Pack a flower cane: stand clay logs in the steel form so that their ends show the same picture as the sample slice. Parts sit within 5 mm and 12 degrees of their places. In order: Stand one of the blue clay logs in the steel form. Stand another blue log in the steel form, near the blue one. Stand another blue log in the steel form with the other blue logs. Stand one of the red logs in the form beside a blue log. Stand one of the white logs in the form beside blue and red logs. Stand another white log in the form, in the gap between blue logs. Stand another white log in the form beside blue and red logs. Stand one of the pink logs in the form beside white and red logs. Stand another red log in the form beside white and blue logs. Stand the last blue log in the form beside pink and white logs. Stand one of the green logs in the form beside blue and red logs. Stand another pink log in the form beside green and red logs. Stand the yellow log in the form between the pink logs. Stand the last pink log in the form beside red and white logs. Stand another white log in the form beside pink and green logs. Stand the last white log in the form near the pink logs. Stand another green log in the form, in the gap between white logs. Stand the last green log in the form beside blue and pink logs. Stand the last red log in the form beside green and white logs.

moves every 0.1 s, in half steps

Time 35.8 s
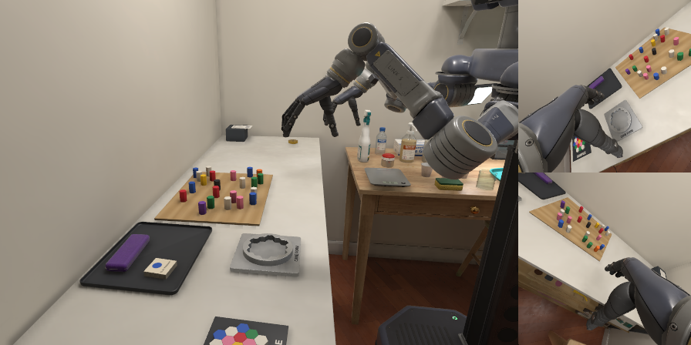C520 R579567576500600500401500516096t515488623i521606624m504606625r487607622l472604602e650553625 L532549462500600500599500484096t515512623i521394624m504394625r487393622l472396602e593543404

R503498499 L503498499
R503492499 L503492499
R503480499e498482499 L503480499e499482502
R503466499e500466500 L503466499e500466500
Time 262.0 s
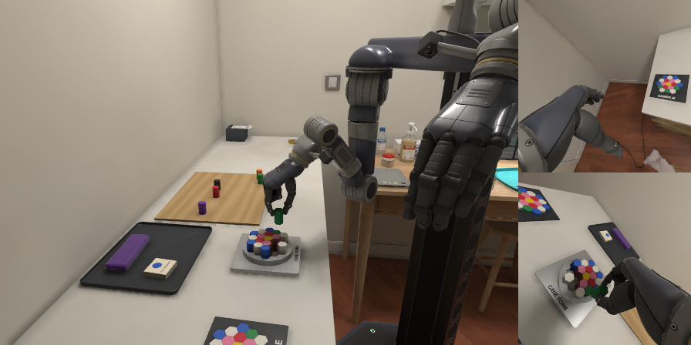C520 R513601455500600501404500473008t515531624i516563625m507545562r490543556l478542551e578603502 L553541344500600500579500561096t515512623i521394624m504394625r487393622l472396602e637535349

R511506440497480501500
R507512464497488501500
R504518486
R503514499
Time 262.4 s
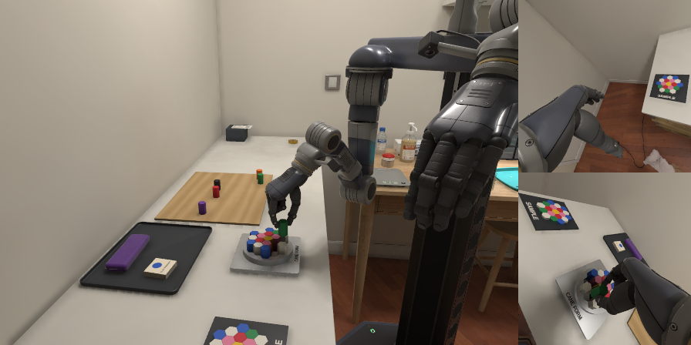C520 R515604446500600500407500463008t515531624i516563625m507545562r490543556l478542551e577603501 L553541344500600500579500561096t515512623i521394624m504394625r487393622l472396602e637535349

hold
hold
hold
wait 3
R501500503
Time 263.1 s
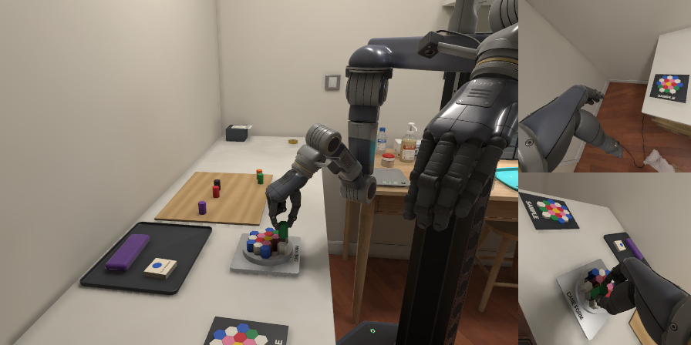C520 R515605446500600500407500464008t515531624i516563625m507545562r490543556l478542551e578603502 L553541344500600500579500561096t515512623i521394624m504394625r487393622l472396602e637535349

R501504503498502503500
R502508501t502512497
R503510502499502502500
R501512503
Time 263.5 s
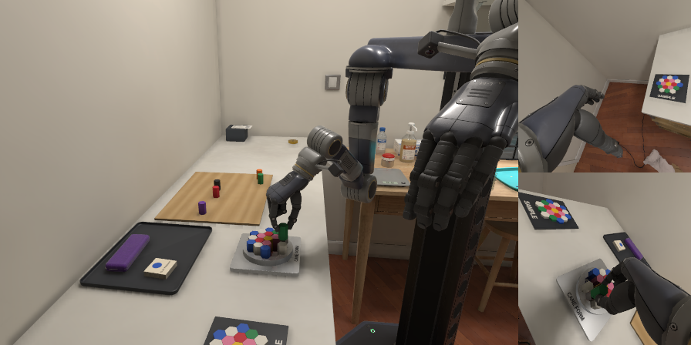C520 R515606446498600499406498465008t516531624i516563625m507545562r490543556l478542551e579603504 L553541344500600500579500561096t515512623i521394624m504394625r487393622l472396602e637535349

R501512503
R501510503
R502508501
R502510501
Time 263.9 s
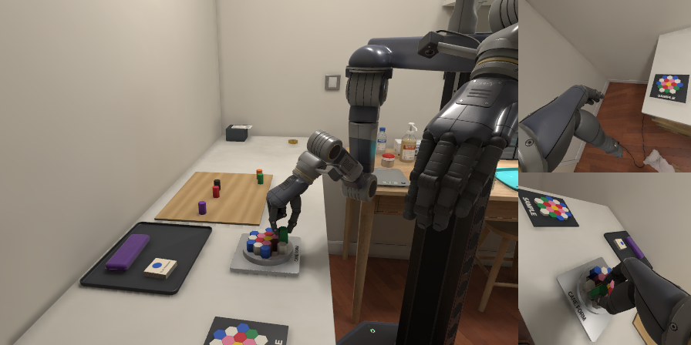C520 R515609446498600499406498465008t516531624i516563625m507545562r490543556l478542551e580603506 L553541344500600500579500561096t515512623i521394624m504394625r487393622l472396602e637535349

R501510503
R501510503
R501510503
R502512501
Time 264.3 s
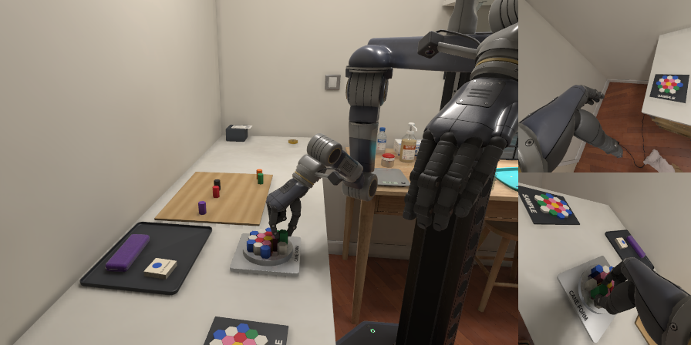C520 R515611446498600499406498465008t516531624i516563625m507545562r490543556l478542551e581603508 L553541344500600500579500561096t515512623i521394624m504394625r487393622l472396602e637535349

R502510501
R501510503
R501510503
R502510501
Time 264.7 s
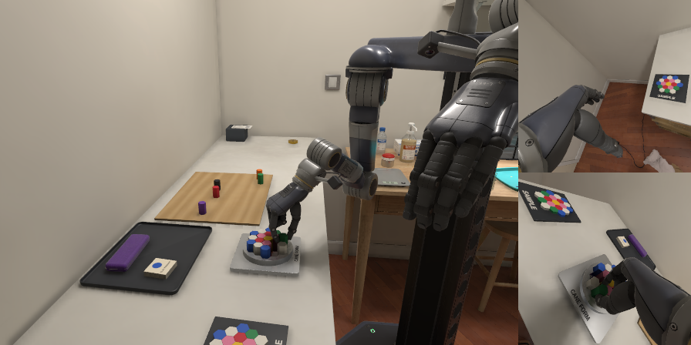C520 R515614446498600499406498465008t516531624i516563625m507545562r490543556l478542551e582603510 L553541344500600500579500561096t515512623i521394624m504394625r487393622l472396602e637535349

R502510501
R501510503
R501508503
R502504501
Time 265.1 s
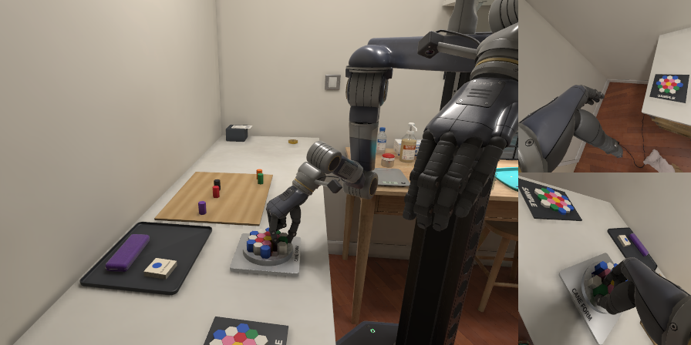C520 R515616446498600499406498465008t516531624i515563625m507545562r490543556l478542551e582603511 L553541344500600500579500561096t515512623i521394624m504394625r487393622l472396602e637535349

hold
hold
Rt501511497
Rt501505499i501495499
Rt500499500i500501500
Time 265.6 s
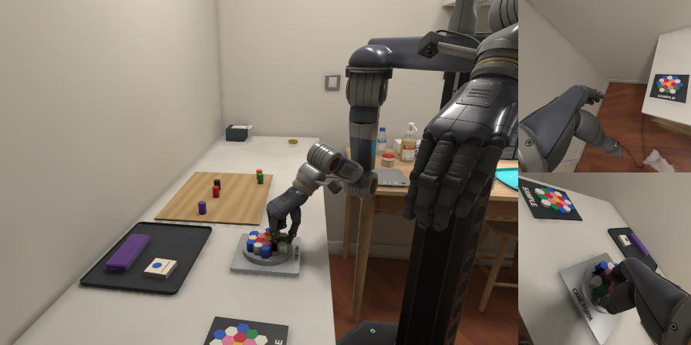C520 R515616446498600499406498465009t516531624i516563625m507545562r490543556l478542551e582603511 L553541344500600500579500561096t515512623i521394624m504394625r487393622l472396602e637535349

Rt500498500i500502500
Rt500497500i500503500
Rt500497500i500503500
Rt500497500m500500501
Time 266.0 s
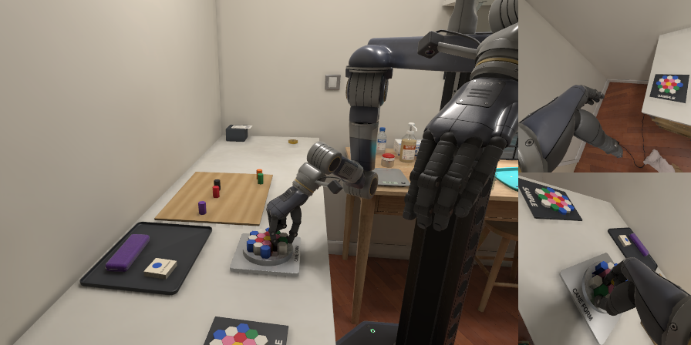C520 R515616446498600499406498465013t516528624i516567625m507545562r490543556l478542551e582603511 L553541344500600500579500561096t515512623i521394624m504394625r487393622l472396602e637535349

Rt500497500m500499505r500499502l500498504
Ri500501500m500498507r500498506l500499503
R501488503m499498507r500498504l501498506
R501470503m499500506r500498506l501499504
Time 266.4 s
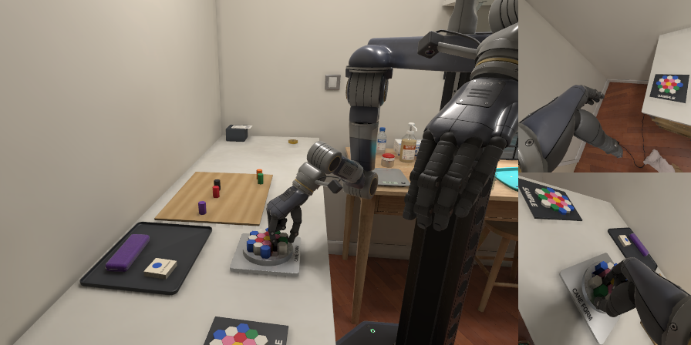C520 R515615446498600499406498465016t516525624i515568625m507543569r490541560l478540555e582603511 L553541344500600500579500561096t515512623i521394624m504394625r487393622l472396602e637535349

R500454512r500499505l501499504
R498444525500502500500t499500500m500500502
R495456552500506500500m500501502r500500502
R491480583501508498500r500500501l500500501
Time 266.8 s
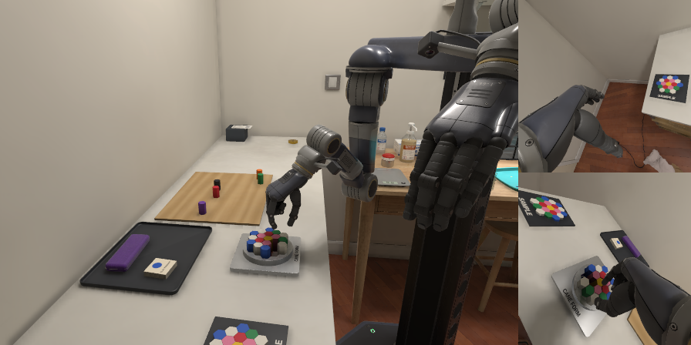C520 R514605452498600499406498467016t515525624i516569625m506543573r490540565l479539559e580603507 L553541344500600500579500561096t515512623i521394624m504394625r487393622l472396602e637535349

R491496602501508498500r500500501
R491498604500508500500
R491500604500510500500
R491500604500512500500
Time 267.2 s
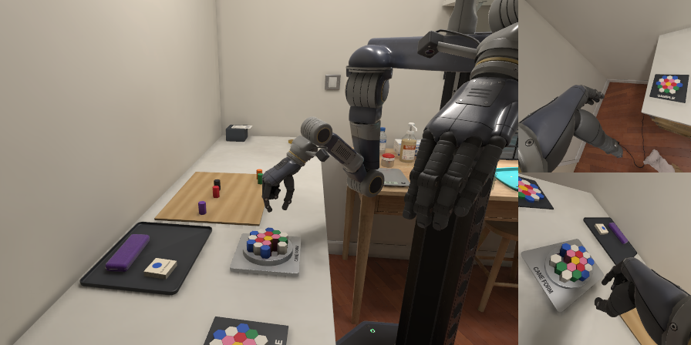C520 R512605474498600499404498473017t515525624i516569625m506544574r490540566l479539560e588602516 L553541344500600500579500561096t515512623i521394624m504394625r487393622l472396602e637535349

R489500603500512500500e532492521
R489500603502510501500
R491500604503510499500
R491500604501512498500
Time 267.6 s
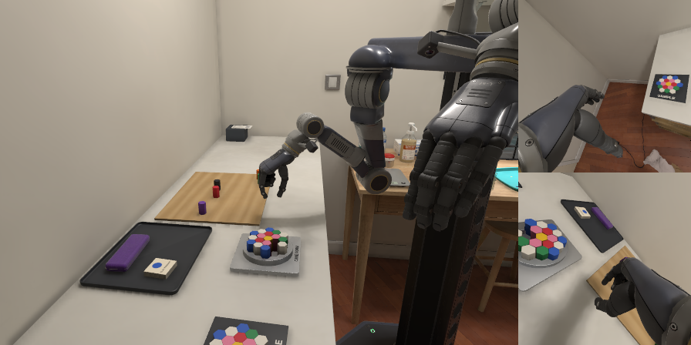C520 R510605497499600500402499481017t515525624i516569625m506544574r490540566l479539560e595601518 L553541344500600500579500561096t515512623i521394624m504394625r487393622l472396602e637535349

R489500603500512500500
R489500603500512500500
R491500604501512498500
R491500604501512498500
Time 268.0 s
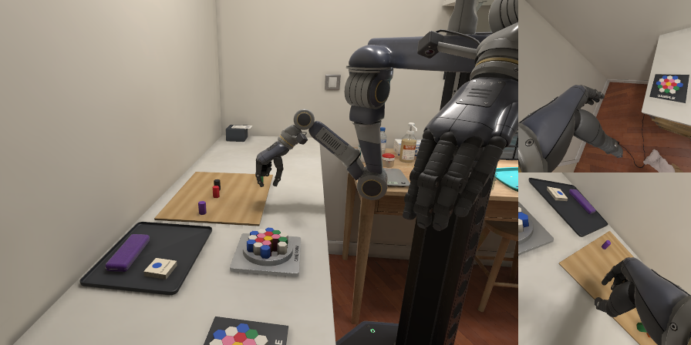C520 R507605520499600500400499490017t515525624i516569625m506544574r490540566l479539560e589603509 L553541344500600500579500561096t515512623i521394624m504394625r487393622l472396602e637535349

R489500603500512500500
R489500603501510498500
R491500604503510499500
R491498604503510499500
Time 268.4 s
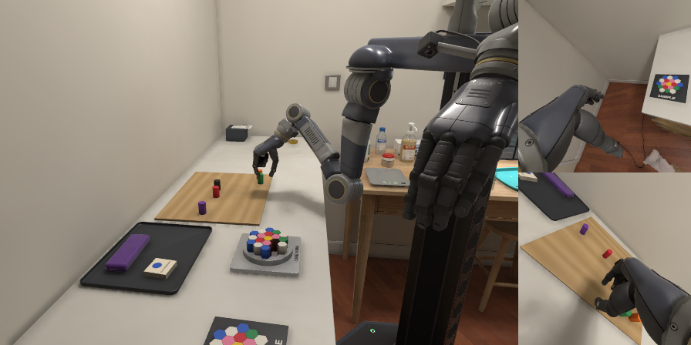C520 R505605542499600499400499499017t515525624i516569625m506544574r490540566l479539560e562601496 L553541344500600500579500561096t515512623i521394624m504394625r487393622l472396602e637535349

R492498603501510498500
R492498600501510498500
R493502587503508499500
R494508570503506499500
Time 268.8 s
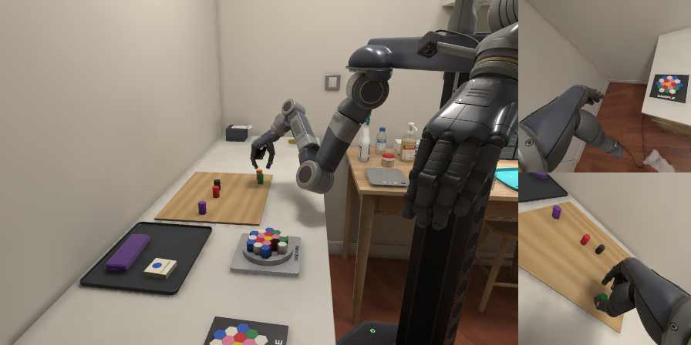C520 R503605563500600499400500506017t515525624i516569625m506544574r490540566l479539560e543594504 L553540344500600500579500561096t515512623i521394624m504394625r487393622l472396602e637535349

R495516547
R499522523
R502518508
hold
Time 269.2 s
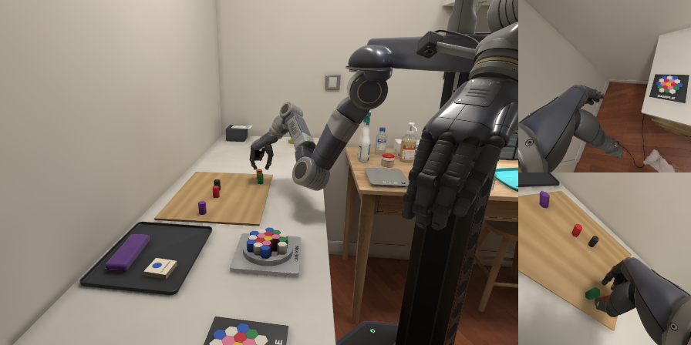C520 R502609570500600500400500507017t515525624i516569625m506544574r490540566l479539560e541594507 L553541344500600500579500561096t515512623i521394624m504394625r487393622l472396602e637535349

hold
R502500501
hold
hold
R503500499
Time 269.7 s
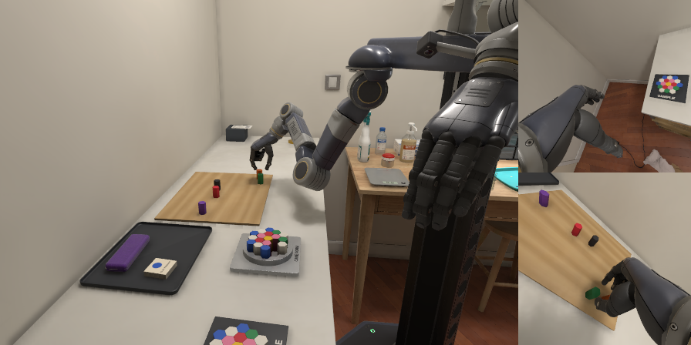C520 R502609570500600500400500507017t515525624i516569625m506544574r490540566l479539560e542594507 L553541344500600500579500561096t515512623i521394624m504394625r487393622l472396602e637535349

hold
hold
R502500501t500499500i499501500
R500510500500502500500t500498500i499502500
R499520502500504500500
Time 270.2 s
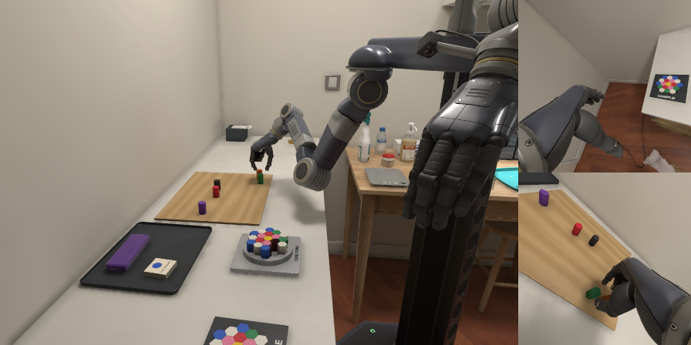C520 R502610570500600500400500508018t515524624i515570625m506544574r490540566l479539560e542594507 L553541344500600500579500561096t515512623i521394624m504394625r487393622l472396602e637535349

R499524502500504500500i500501500
R500524500e510506488
R503522499
R502516501
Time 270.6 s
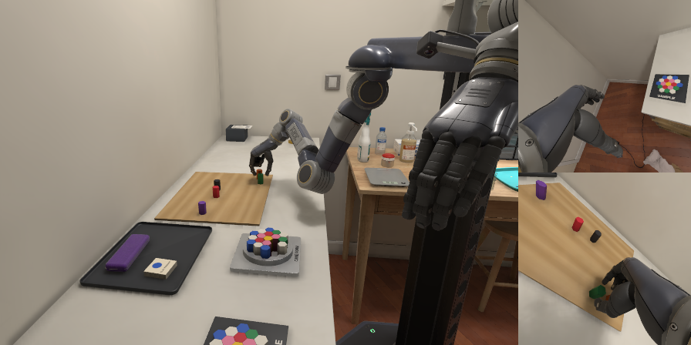C520 R502616570500600500400500509020t515523624i515570626m506544574r490540566l479539560e545596505 L553541344500600500579500561096t515512623i521394624m504394625r487393622l472396602e637535349

R502508501
hold
hold
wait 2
Rt501505500i500495500
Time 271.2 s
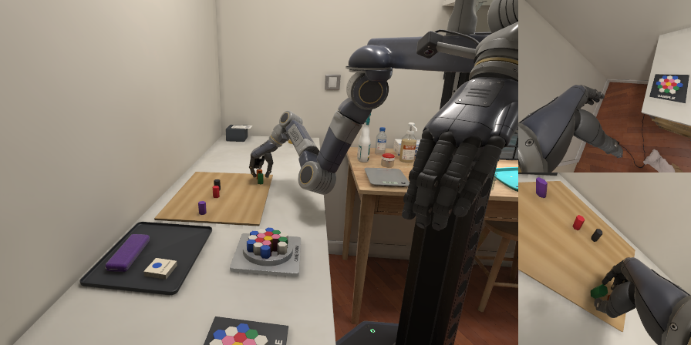C520 R502617570500600500400500509019t515523624i515570626m506544574r490540566l479539560e546596504 L553541344500600500579500561096t515512623i521394624m504394625r487393622l472396602e637535349

hold
Rt500505500i500494500
Rt500504500i500494500
Rt500504500i500494500
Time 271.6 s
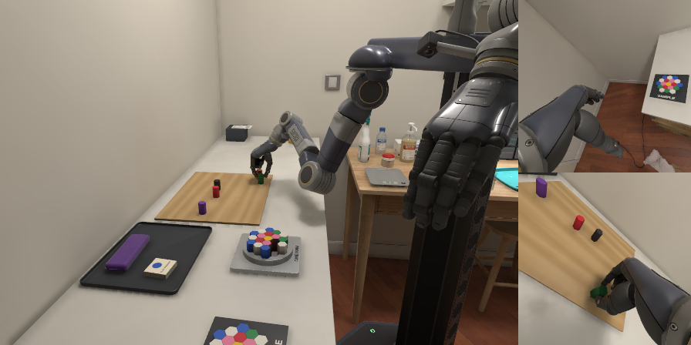C520 R502617570500600500400500509011t515529625i515564626m506544574r490540566l479539560e546596504 L553541344500600500579500561096t515512623i521394624m504394625r487393622l472396602e637535349

Rt500504500i500496500
Rt500503499i500495499
Rt500508498i501491497m500500498r500500498l500500498
R502498501t501511496i502488495m500500497r500500497l501500497
R502480501i502489496m500500497
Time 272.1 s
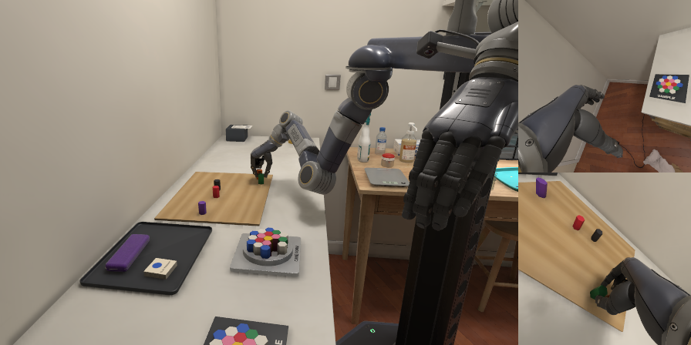C520 R502617570500600500400500509009t515529624i515561625m506544573r490540564l479539558e545596504 L553541344500600500579500561096t515512623i521394624m504394625r487393622l472396602e637535349

R502458501t501514496i502488496m500500497r500500497l501501497
R503438499500496500500m500500497r500500497
R502428489500492500500t501513497i502488497m500500497l500500498
R504444457500484500500m500500497r500500497l500500498
